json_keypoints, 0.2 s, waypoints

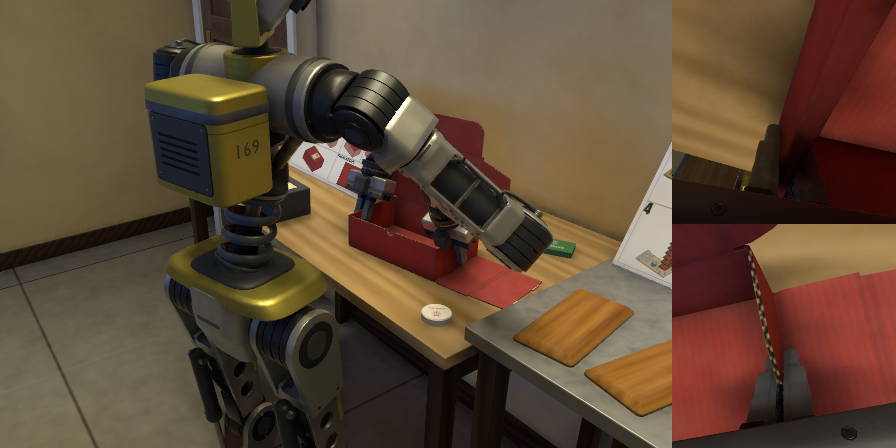R 441 -170 826, 44 -3 -90, -7 -100 0, 2. L 404 79 846, -39 3 -92, -7 -100 0, 9. Base. Camera -640 -742 1461, 69 59 -42, 65 -76 -1
{"right": {"points": [388.1, -165.6, 933.4, 441.8, -158.5, 825.7, 440.2, -180.9, 825.8]}, "left": {"points": [450.4, 75.2, 956.1, 402.8, 64.9, 845.5, 404.9, 93.4, 845.6]}, "base": [0.0, 0.0, 0.000]}

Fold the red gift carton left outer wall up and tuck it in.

{"right": {"points": [388.5, -166.9, 931.4, 442.2, -160.1, 823.9, 440.8, -180.3, 823.8]}, "left": {"points": [449.3, 76.6, 939.6, 401.5, 65.9, 829.2, 403.5, 93.7, 829.2]}}
